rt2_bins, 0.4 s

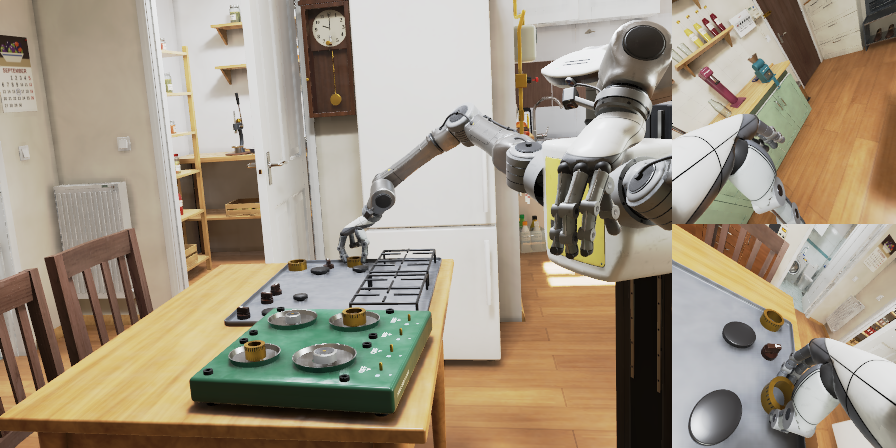R 406 -789 28, 0 0 -100, 68 -73 0, 41, tips 14 22 134, 26 80 135, 6 80 135, -11 44 68. L 472 569 352, 0 0 -100, -85 -53 0, 104, tips 9 10 133, 25 -112 135, 6 -113 135, -11 -113 131. Base. Camera 960 1299 539, -23 -96 -18, -97 25 -8

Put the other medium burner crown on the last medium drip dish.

0 128 128 137 128 128 128 191 129 130 128 128 125 128 128 126 127 128 129 125 128 128 128 128 128 128 0 128 128 128 128 128 128 128 128 128 128 128 128 128 128 128
